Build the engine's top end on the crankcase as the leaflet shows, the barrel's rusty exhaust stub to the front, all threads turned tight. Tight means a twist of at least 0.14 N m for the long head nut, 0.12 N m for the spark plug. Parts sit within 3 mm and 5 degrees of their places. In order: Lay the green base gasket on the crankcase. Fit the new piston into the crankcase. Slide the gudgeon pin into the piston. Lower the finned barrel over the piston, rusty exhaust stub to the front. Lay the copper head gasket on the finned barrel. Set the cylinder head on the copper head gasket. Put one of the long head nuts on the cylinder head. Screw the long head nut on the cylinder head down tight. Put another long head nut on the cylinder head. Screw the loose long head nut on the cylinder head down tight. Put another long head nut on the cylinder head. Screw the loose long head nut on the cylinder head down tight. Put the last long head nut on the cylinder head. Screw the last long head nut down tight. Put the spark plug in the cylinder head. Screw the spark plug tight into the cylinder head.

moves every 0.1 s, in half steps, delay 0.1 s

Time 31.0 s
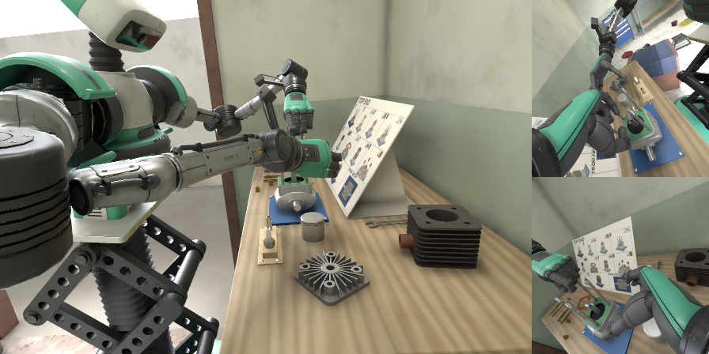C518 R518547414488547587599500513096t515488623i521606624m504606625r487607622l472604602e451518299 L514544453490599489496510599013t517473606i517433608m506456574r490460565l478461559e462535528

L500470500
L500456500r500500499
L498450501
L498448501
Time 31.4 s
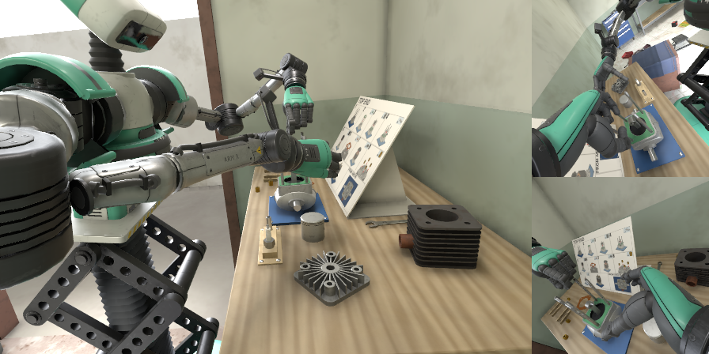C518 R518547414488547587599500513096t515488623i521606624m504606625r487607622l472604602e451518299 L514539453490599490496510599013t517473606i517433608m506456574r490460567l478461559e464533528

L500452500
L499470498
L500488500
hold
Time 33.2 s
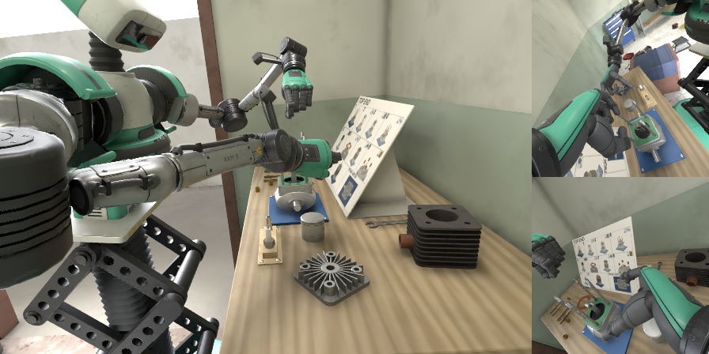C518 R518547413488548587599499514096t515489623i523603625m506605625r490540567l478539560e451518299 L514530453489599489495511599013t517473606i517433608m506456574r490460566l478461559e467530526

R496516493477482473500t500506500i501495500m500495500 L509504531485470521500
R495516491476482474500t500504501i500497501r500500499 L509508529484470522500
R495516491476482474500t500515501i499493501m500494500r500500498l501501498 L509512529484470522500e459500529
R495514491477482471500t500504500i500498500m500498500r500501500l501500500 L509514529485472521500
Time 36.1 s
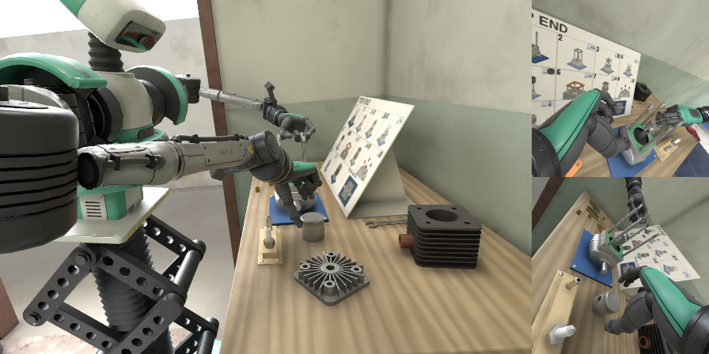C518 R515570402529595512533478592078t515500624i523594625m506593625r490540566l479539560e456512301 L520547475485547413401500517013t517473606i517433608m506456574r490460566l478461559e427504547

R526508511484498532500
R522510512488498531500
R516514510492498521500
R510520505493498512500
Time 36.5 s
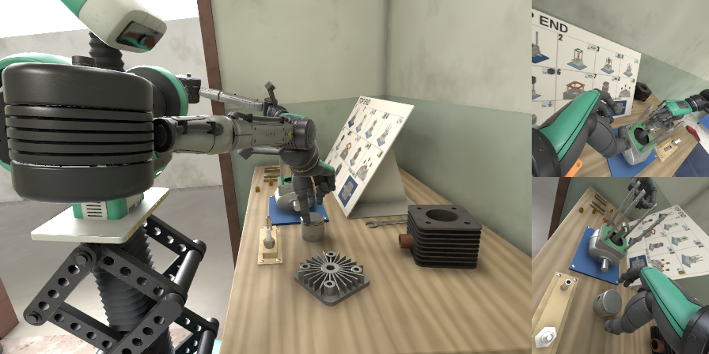C518 R519572404506600503535495594078t515500624i523594625m506593625r490540566l479539560e467509309 L520547475485547413401500517013t517473606i517433608m506456574r490460566l478461559e427504547

R504526501497500505500e512502513
R500526500
R500516500
R498506501500500500500
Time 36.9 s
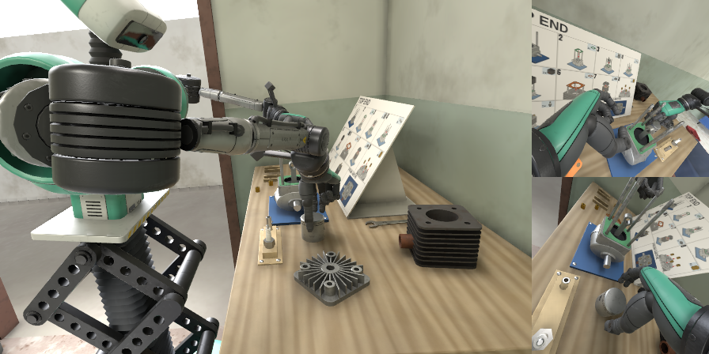C518 R521577404500600500534500594078t515500624i523594625m506593625r490540566l479539560e470510313 L520547475485547413401500517013t517473606i517433608m506456574r490460566l478461559e427504547

R500500500
hold
Rt500503500i500496500m500497500
Rt500506500i500494500m500495500
Ri500494500m500495500
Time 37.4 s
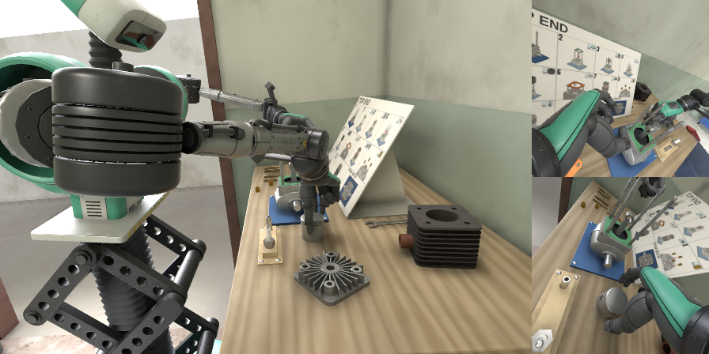C518 R521578404500600500534500594075t515502624i523591625m506592625r490540566l479539560e470510313 L520547475485547413401500517013t517473606i517433608m506456574r490460566l478461559e427504547

Rt500505500i500494500m500495500
Rt500505500i500494500m500495500
Rt500505500i500494500m500495500
Rt500505500i500495500m500495500
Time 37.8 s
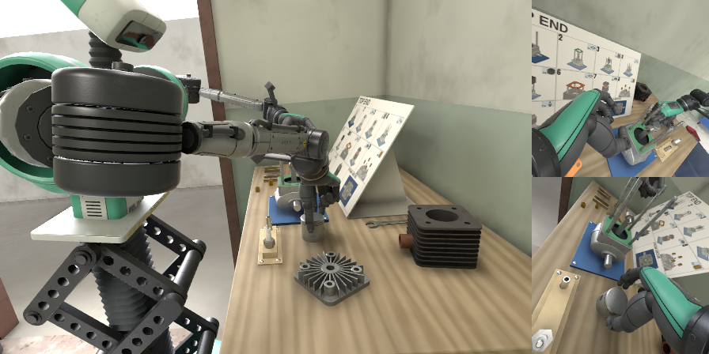C518 R521578404500600500534500594062t515508624i523584625m506586625r490540566l479539560e470510313 L520547475485547413401500517013t517473606i517433608m506456574r490460566l478461559e427504547

Rt500505500i500495500m500495500
Rt500499500i500495500m500495500
Rt500498500i500496500m500495500
Ri500495500m500495500
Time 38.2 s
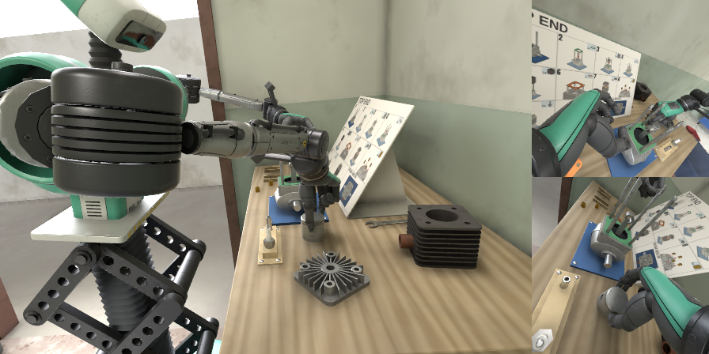C518 R521578404500600500534500594052t515511624i523577625m506579625r490540566l479539560e470510313 L520547475485547413401500517013t517473606i517433608m506456574r490460566l478461559e427504547

Ri500501500m500495500
Rm500495500
Rm500495500
Rm500495500
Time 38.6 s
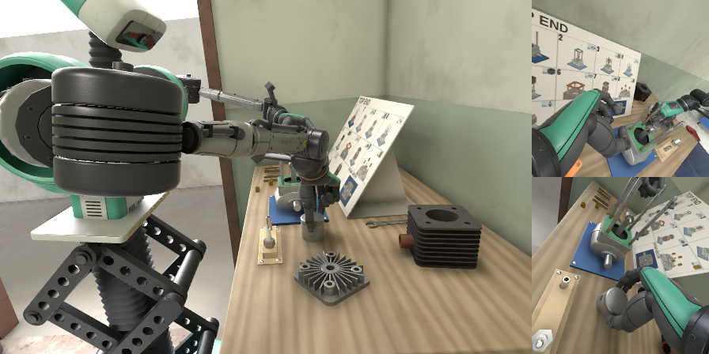C518 R521578404500600500534500594050t515510624i523577625m506573625r490540566l479539560e470510313 L520547475485547413401500517013t517473606i517433608m506456574r490460566l478461559e427504547

Rt500506500i500498500m500498499
Rt501515499i500494500m500496498r500500498l500500498
Rt501523497i500490499m500492497r500500497
Rt501522497i499491499m500489497r500500497l501500497
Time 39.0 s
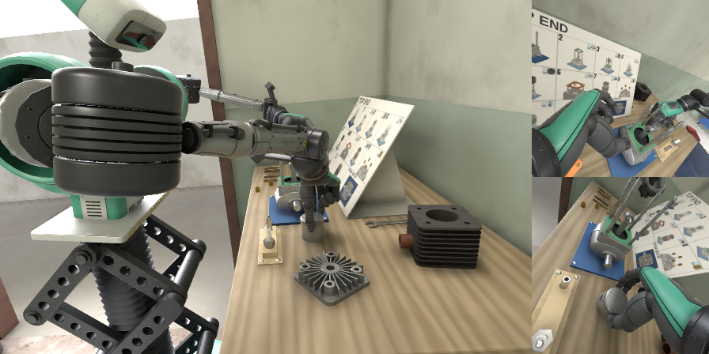C518 R521578404500600500534500594047t515512624i523576625m506572625r490540566l479539559e470510313 L520547475485547413401500517013t517473606i517433608m506456574r490460566l478461559e427504547

Rt501523496i499489498m500486496r500500497
Ri499488498r500500497l501501498
Ri499489498r500500497l501500498
Rr500500497l500500498
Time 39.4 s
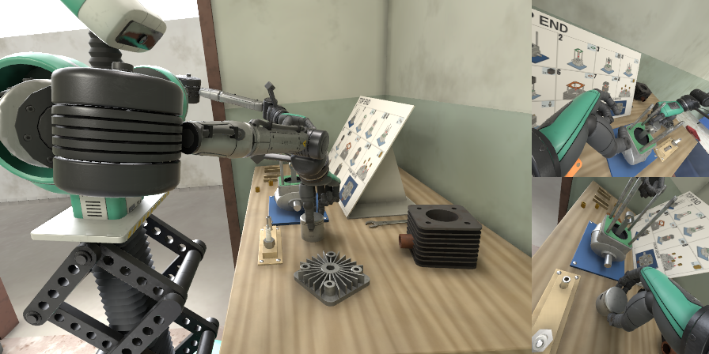C518 R521578404500600500534500594044t515513624i524574625m506571625r490540562l479540556e470510313 L520547475485547413401500517013t517473606i517433608m506456574r490460566l478461559e427504547

R500496500
R499476502500502500500r500501497l500500498
R499452504500506500500
R497432511500516500500
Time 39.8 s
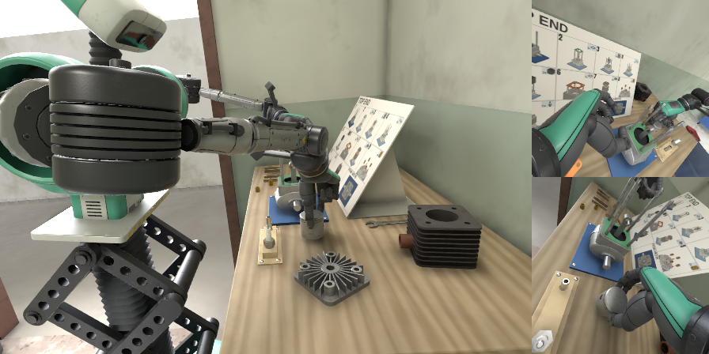C518 R521573405500600500536500593044t515513624i524574625m506571625r490540558l479540553e470509312 L520547475485547413401500517013t517473606i517433608m506456574r490460566l478461559e427504547

R497422518500528500500r499501499l500501499
R495418525500536500500e503448510
R495418526500538500500
R495418526500538500500m500488496r500501499l500501499
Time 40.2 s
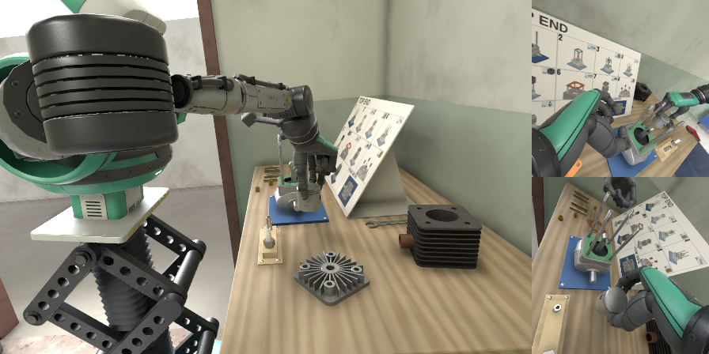C518 R520557409500600500557500582044t515513624i524574625m506571625r490541557l478541552e470499314 L520547475485547413401500517013t517473606i517433608m506456574r490460566l478461559e427504547

R495418525500538500500
R495418525500538500500 L500498500
R495418525501538502500e507446529
R495418525501538502500
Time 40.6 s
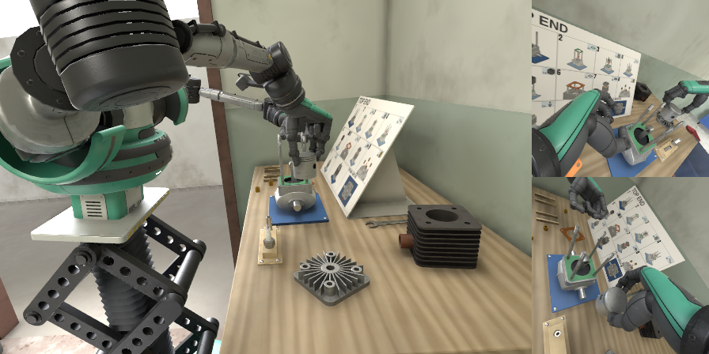C518 R519542414500600500575500566044t515513624i524574625m506571625r490542556l478541551e471493317 L520547475485547413401500517013t517473606i517433608m506456574r490460566l478461559e427504547

R495420525500538500500
R493422527500536500500
R493426527500536500500
R494436529500538500500
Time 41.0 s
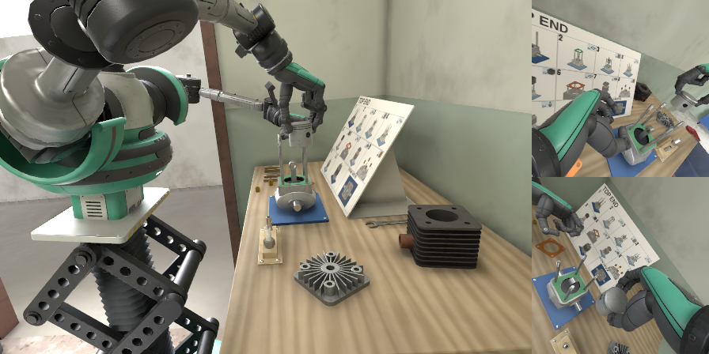C518 R518526419500600500590500544044t515513624i524574625m506571625r490542556l478541551e473482325 L520547475485547413401500517013t517473606i517433608m506456574r490460566l478461559e427504547

R495448531500538500500e502450556
R493460540500536500500
R491474547500536500500
R490498557500536500500
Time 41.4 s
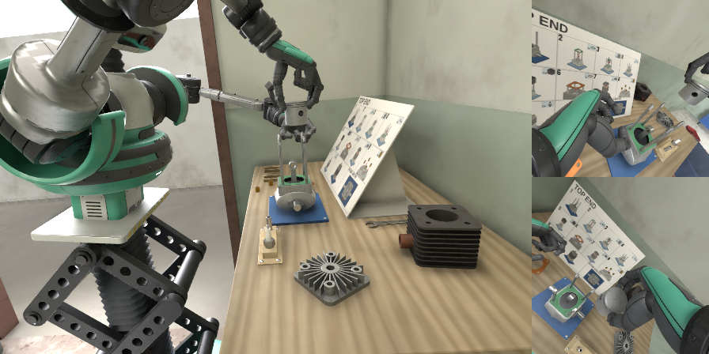C518 R517516428500600500599500514044t515513624i524574625m506571625r490542556l478541551e474470340 L520547475485547413401500517013t517473606i517433608m506456574r490460566l478461559e427504547

R488520564500536500500
R488536564500534500500
R489542555500530500500e508494583
R494550535502520499500
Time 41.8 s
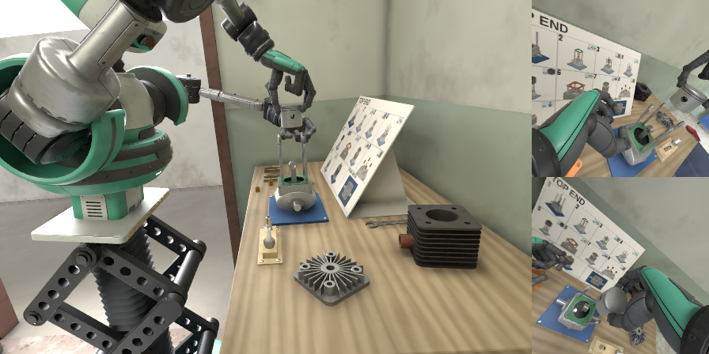C518 R515521439500600500600500492044t515513624i524574625m506571625r490542556l478541551e477468354 L520547475485547413401500517013t517473606i517433608m506456574r490460566l478461559e427504547

R496552514
R498554501
R499548498
R500530500
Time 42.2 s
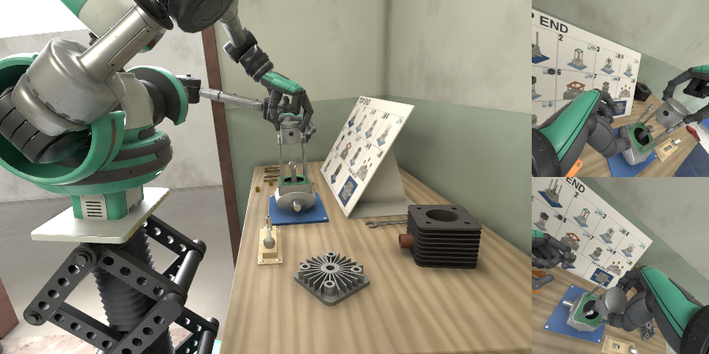C518 R514533442500600500599500486044t515513624i524574625m506571625r490542556l478541551e479471362 L520547475485547413401500517013t517473606i517433608m506456574r490460566l478461559e427504547

hold
hold
hold
hold
hold
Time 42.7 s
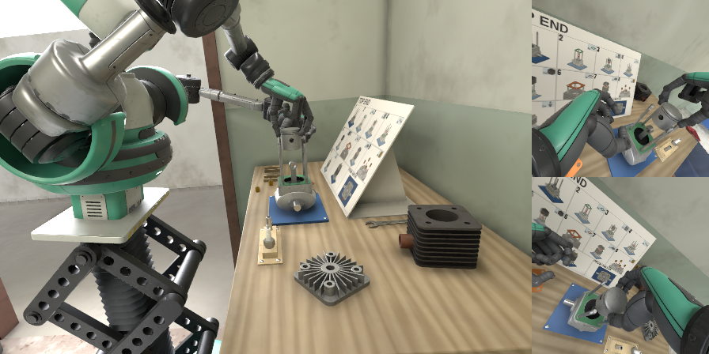C518 R514535442500600500599500486044t515513624i524574625m506571625r490542556l478541551e480472362 L520547475485547413401500517013t517473606i517433608m506456574r490460566l478461559e427504547

hold
R499508498501500502500
R499518498501498502500
R501524498501498502500
R503522497503498503500e503506497
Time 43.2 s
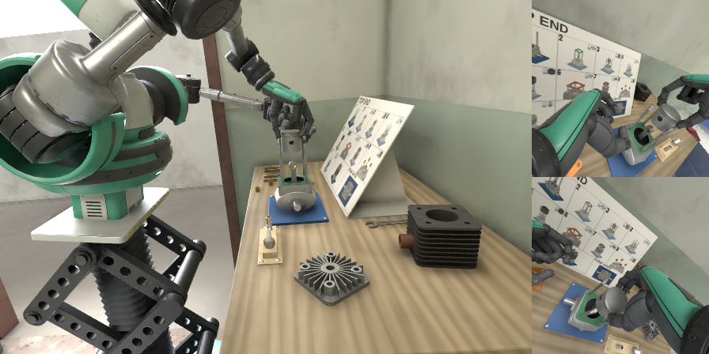C518 R514537442499600501599501487044t515513624i524574625m506571625r490542556l478541551e481473362 L520547475485547413401500517013t517473606i517433608m506456574r490460566l478461559e427504547

R501520498
R500518500
R500514500501500502500
R500508500
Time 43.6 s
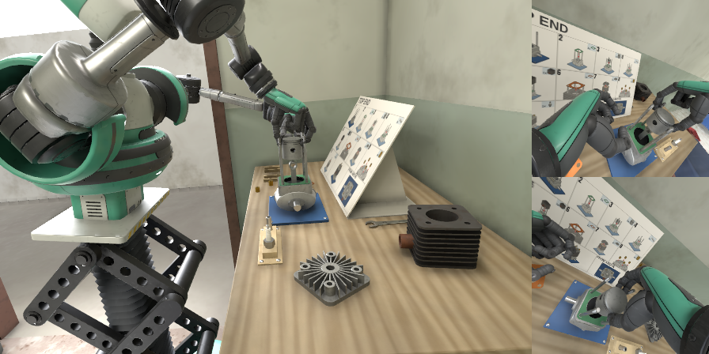C518 R515541442498600502599502487044t515513624i524574625m506571625r490542556l478541551e481474361 L520547475485547413401500517013t517473606i517433608m506456574r490460566l478461559e427504547

R499506498
R499508498
R500510500
R500512500
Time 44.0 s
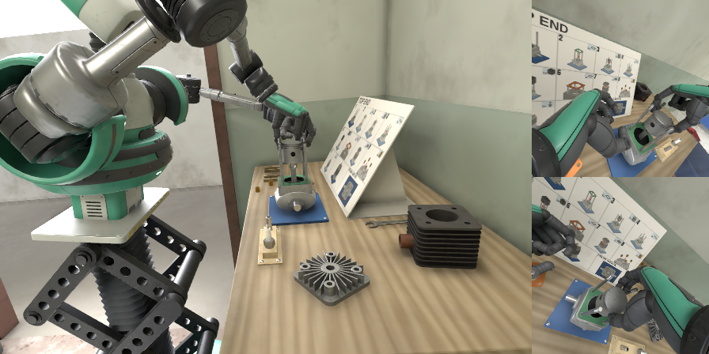C518 R515544442497600502599503487044t515513624i524574625m506571625r490542556l478541551e482475361 L520547475485547413401500517013t517473606i517433608m506456574r490460566l478461559e427504547

R498516501
R498520501
R500518500
R499512498
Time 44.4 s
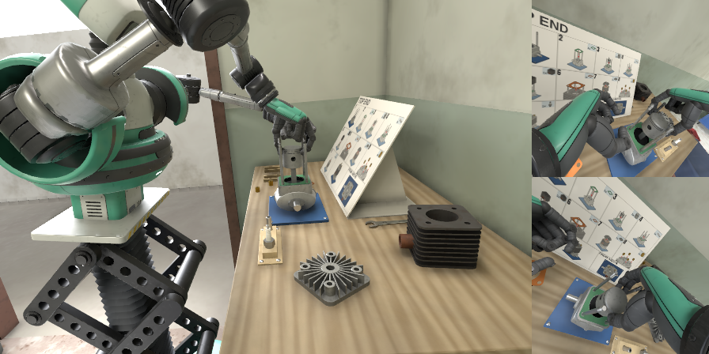C518 R515547442497600502599503487044t515513624i524574625m506571625r490542556l478541551e483477362 L520547475485547413401500517013t517473606i517433608m506456574r490460566l478461559e427504547

R499506498
hold
R500498500
hold
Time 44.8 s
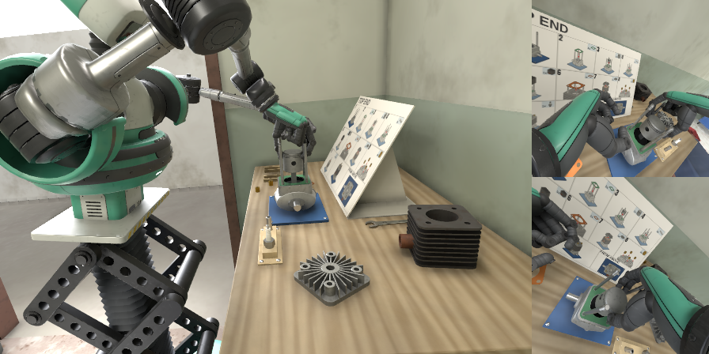C518 R515549442497600502599503487044t516513624i524574625m506571625r490542556l478541551e483478362 L520547475485547413401500517013t517473606i517433608m506456574r490460566l478461559e427504547

hold
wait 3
R499496498
hold
hold
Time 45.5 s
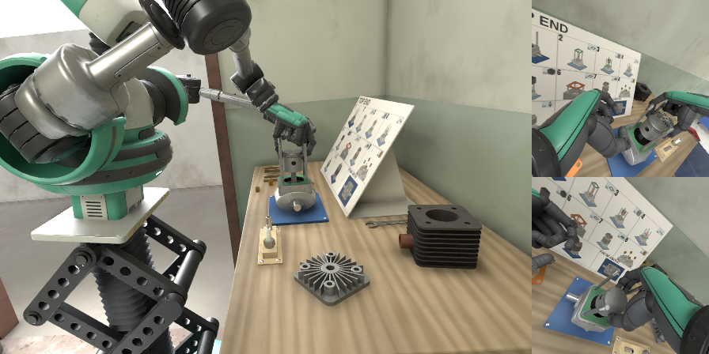C518 R515549442497600502599503487044t516513624i524574625m506571625r490542556l478541551e483477362 L520547475485547413401500517013t517473606i517433608m506456574r490460566l478461559e427504547

hold
R500504500
R500510500
R498514499
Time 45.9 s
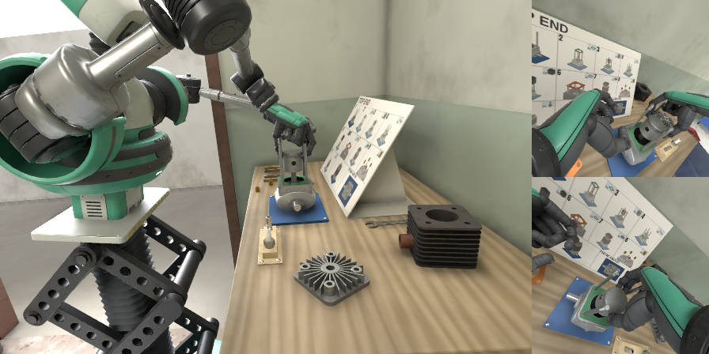C518 R515550442497600502599503487044t516513624i524574625m506571625r490542556l478541551e483478362 L520547475485547413401500517013t517473606i517433608m506456574r490460566l478461559e427504547

R498514501
R500510500
hold
Rm500489497r500501499
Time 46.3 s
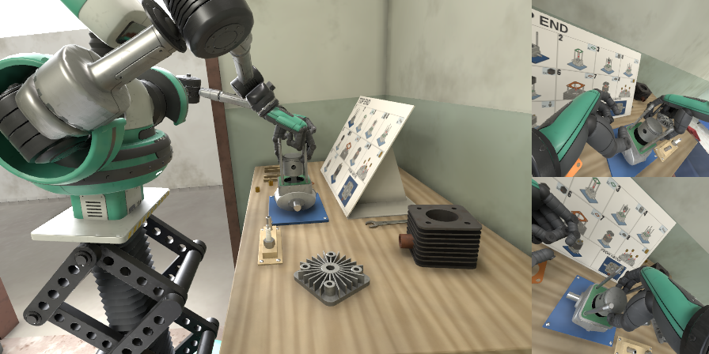C518 R515552442497600502599503487044t516513624i524574625m506571625r490542556l478541551e484479362 L520547475485547413401500517013t517473606i517433608m506456574r490460566l478461559e427504547

hold
Rt500518498i499492499m500491498r500501500
Rt500506499i500497499m500497499r500500501
Rt500499500i500501500m500500499
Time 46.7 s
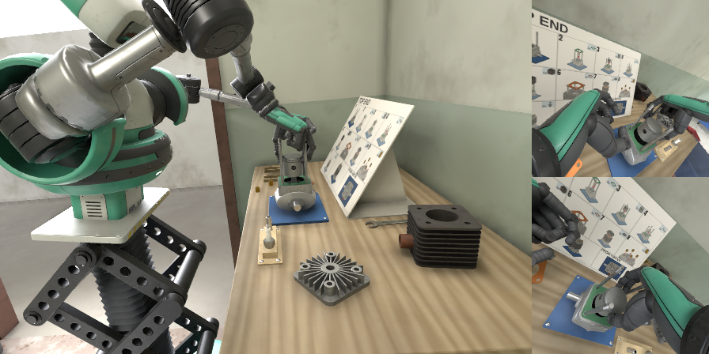C518 R515552442497600502599503487045t516513624i524575625m507571626r490543556l478541551e484479362 L520547475485547413401500517013t517473606i517433608m506456574r490460566l478461559e427504547

Rt500499500i500501500m500501500r500499500
Rt500499500i500502500m500502500
Rt500498500i500502500m500503500
R500500500t500495500i500506500m500507500r500500501l500499501
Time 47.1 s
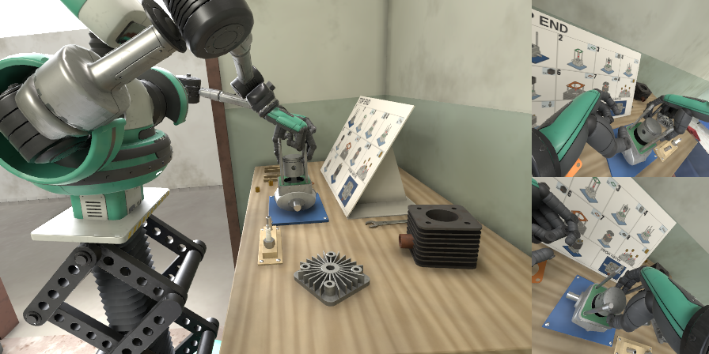C518 R515552442497600502599503487050t516511624i524577625m507574626r490542556l478541551e484479362 L520547475485547413401500517013t517473606i517433608m506456574r490460566l478461559e427504547

Rt500494500i500508500m500512500r500499502
Rt499497500r500499507l501498505
Rt499501500r500499507l501499504
Rr499499506
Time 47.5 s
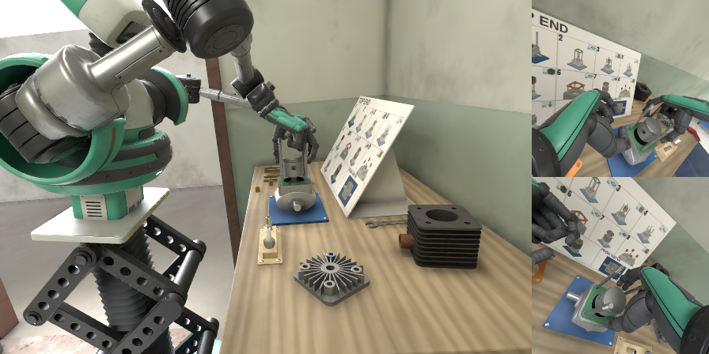C518 R515552442497600502599503487063t515506624i524585625m507585626r490540562l479539555e484479362 L520547475485547413401500517013t517473606i517433608m506456574r490460566l478461559e427504547

Rr499500507l500500502
Rr499500507
Rr500501506l500500502
hold
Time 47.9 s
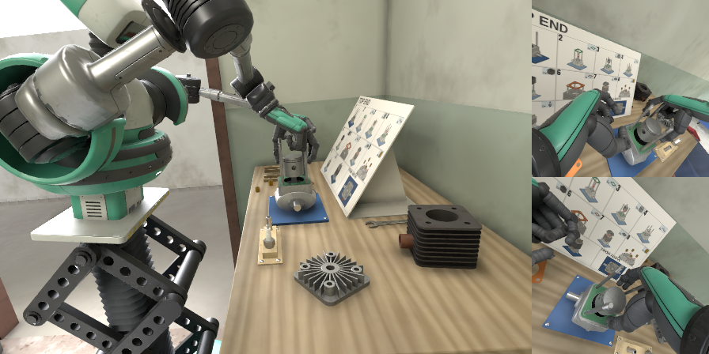C518 R514552442497600502599503487062t515508624i524585625m507585626r490540570l478539557e484479362 L520547475485547413401500517013t517473606i517433608m506456574r490460566l478461559e427504547

R501496502r500501502l500500502
R500484500r500500501e494488502
R500468500r500499500l501500501
R500454500r500499499
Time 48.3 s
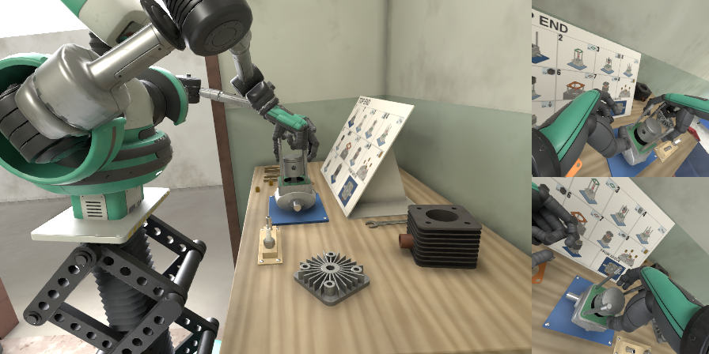C518 R515549442497600502599503487062t515508624i524585625m507585626r490540572l478539559e483477362 L520547475485547413401500517013t517473606i517433608m506456574r490460566l478461559e427504547

R498448501r500499498
R500444500r500499498
R500446500r500500498
R500446500r500500498e488480495
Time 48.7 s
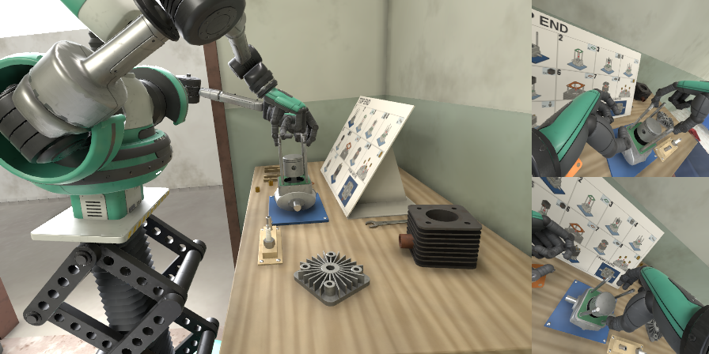C518 R515538442497600502599503487062t515508624i524585625m507585626r490539570l479539559e481474360 L520547475485547413401500517013t517473606i517433608m506456574r490460566l478461559e427504547

R500450500r500500498e487478498
R499468498r500500498
R500486500
R500498500
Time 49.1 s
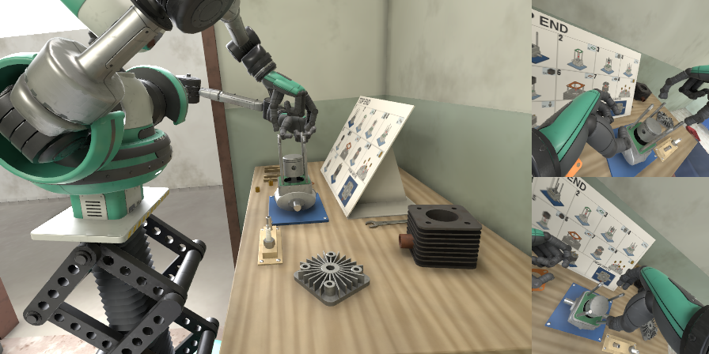C518 R514531442497600502599503487062t515508624i524585625m507585626r490539567l479539559e479471360 L520547475485547413401500517013t517473606i517433608m506456574r490460566l478461559e427504547

Rr500501499
hold
hold
R481500470500506500500t500506500i500494500m500494500
R463500438499514498500t500511500i500488500m500489500
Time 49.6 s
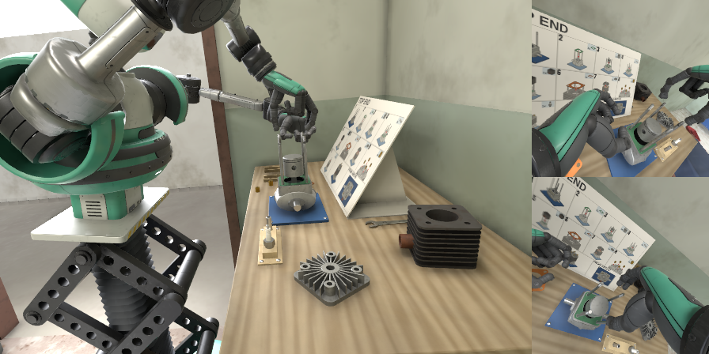C518 R514531441497600502599503487062t515508624i524585625m507585626r490540567l479539559e479471360 L520547475485547413401500517013t517473606i517433608m506456574r490460566l478461559e427504547

R451504414499520498500t500512500i500488500m500488500
R445516406498524499500t500511500i499495500e477486436
R448540409498526501500t500503500i499495500m500494500e480494447
R454562422498528501500t500503500
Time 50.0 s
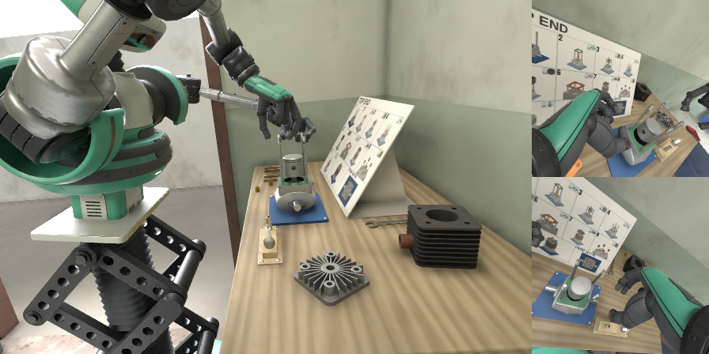C518 R504533424499600502596502472036t515521625i524573625m507573626r490540567l479539559e476468348 L520547475485547413401500517013t517473606i517433608m506456574r490460566l478461559e427504547

R463584440496526501500t500502499i500498500m500497499
R472600454496524499500t501514497i500494499m499493498r500500497l500500498
R479606465498524499500t500502500i500499500m500498500r500500499l500499500e527530521
R483600470498522499500t500508499i500495499m500496499r500500498l500500499e527530527
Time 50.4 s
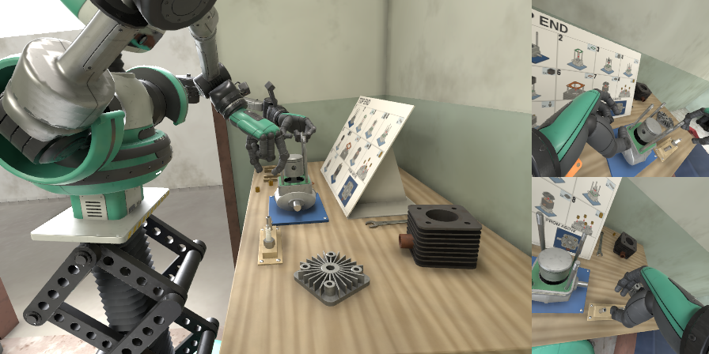C518 R496555411500600501588501453022t516530623i523567625m506566624r490540565l479539558e478473345 L520547475485547413401500517013t517473606i517433608m506456574r490460566l478461559e427504547

R485582477498518501500t499495502i500502501m500504501r500500501l500500501e524530524
R489562483500512500500t500496501e518530520
R493532492500508500500e510514512
R497510497i500501500m500501500e504504505
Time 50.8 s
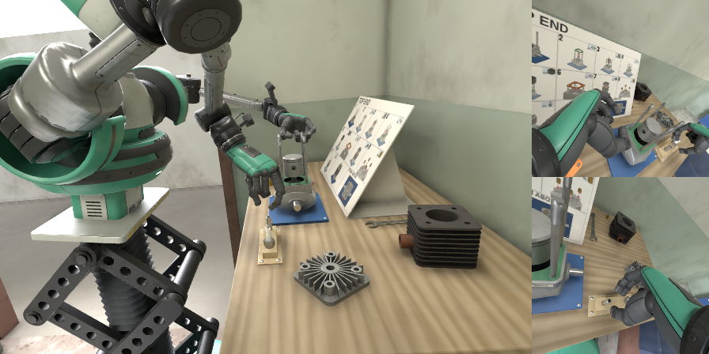C518 R494568407500600500583500444028t515525625i523569626m506569625r490540566l479539559e482478349 L520547475485547413401500517013t517473606i517433608m506456574r490460566l478461559e427504547

Rt500499500
hold
hold
R504514501
R506530500
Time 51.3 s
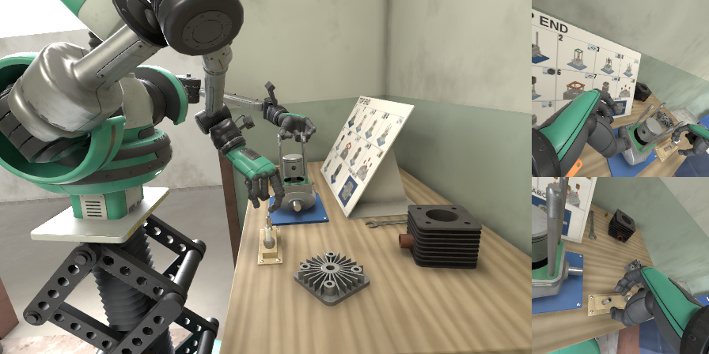C518 R494568407500600500583500444029t515525625i523569626m506569625r490540566l479539559e482479349 L520547475485547413401500517013t517473606i517433608m506456574r490460566l478461559e427504547

R506532498
R502526499
R500522500
R500522500
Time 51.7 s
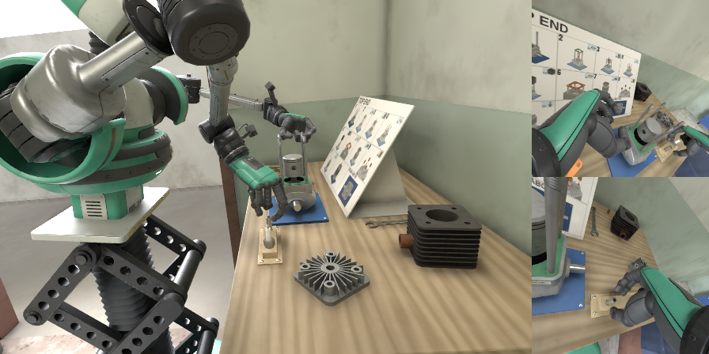C518 R495575407500600500583500444029t515525625i523569626m506569625r490540566l479539559e484483351 L520547475485547413401500517013t517473606i517433608m506456574r490460566l478461559e427504547

R500514500
hold
hold
hold
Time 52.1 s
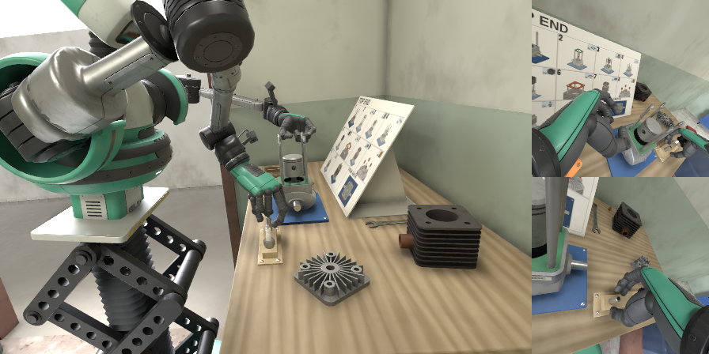C518 R495577407500600500583500444029t515525625i523569626m506569625r490540566l479539559e485484351 L520547475485547413401500517013t517473606i517433608m506456574r490460566l478461559e427504547

Rt500506500i500494500m500495500
hold
Ri500494500m500495500
Rt500505500i500494500m500495500
Rt500505500i500494500m500495500
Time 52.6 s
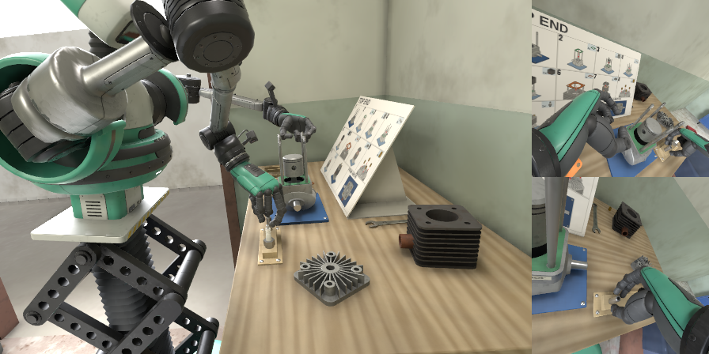C518 R495577407500600500583500444018t515530625i523563626m506564625r490540566l479539559e485484351 L520547475485547413401500517013t517473606i517433608m506456574r490460566l478461559e427504547

Rt500505500i500495500m500495500
Ri500498500m500498500
Rt501509497i499494498m500496498r500500499
Rt502518493i498490496m500493496r500500497l500500497
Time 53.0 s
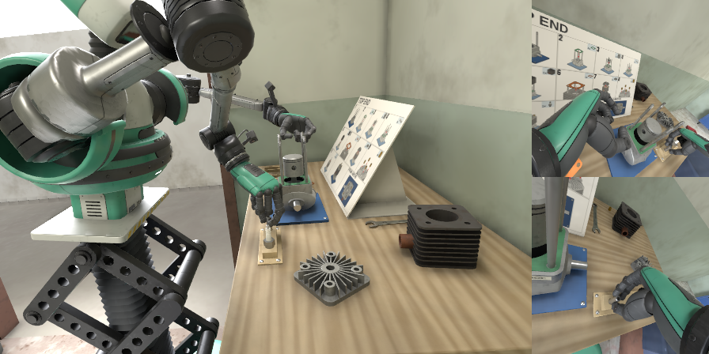C518 R495577407500600500583500444007t515536624i524558626m506558625r490540566l479539559e485484351 L520547475485547413401500517013t517473606i517433608m506456574r490460566l478461559e427504547

Rt502515494m500494497l501500497
Rt502512496i498489496r500500497
Ri498488496r500500497l501501498
Rt503511497m500499500l500500498
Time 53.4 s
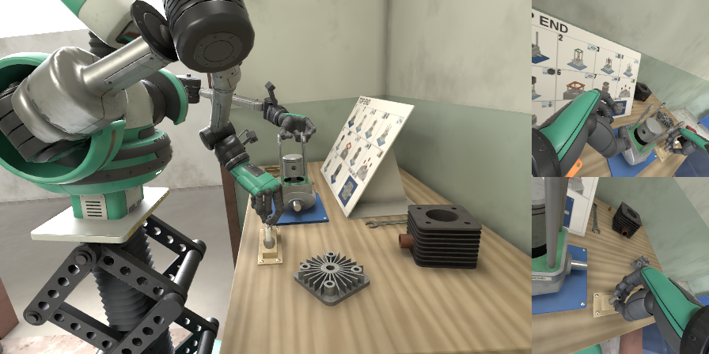C518 R495577407500600500583500444001t514539623i524558626m506554622r490540562l479539556e485484351 L520547475485547413401500517013t517473606i517433608m506456574r490460566l478461559e427504547

Rt504510496r500500497l500500498
Rt504509497i498490496r500500497l500500498
R500496500t504507498i498493498m500500501l500501498
R500490500t504506499m500501501r500501498l500501498
